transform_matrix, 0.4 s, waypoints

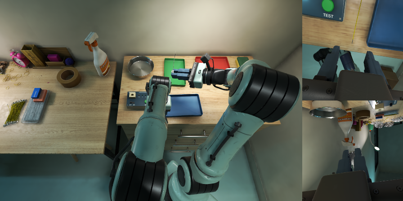R 233 -421 179, 87 36 -34, -42 90 -11, 10. L 187 -272 67, 0 -1 -100, -71 -70 0, 50. Camera 4 -46 715, 34 -34 -88, -71 -71 0
right matrix: -0.265 -0.420 0.868 0.233 -0.243 0.900 0.362 -0.421 -0.933 -0.115 -0.341 0.179; gripper: 0.010
left matrix: 0.704 -0.711 0.005 0.187 -0.711 -0.704 -0.012 -0.272 0.011 0.005 -1.000 0.067; gripper: 0.050

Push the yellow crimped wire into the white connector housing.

right matrix: -0.260 -0.420 0.870 0.233 -0.249 0.899 0.360 -0.421 -0.933 -0.123 -0.338 0.179; gripper: 0.006
left matrix: 0.703 -0.711 0.005 0.209 -0.711 -0.703 -0.013 -0.293 0.013 0.005 -1.000 0.047; gripper: 0.023
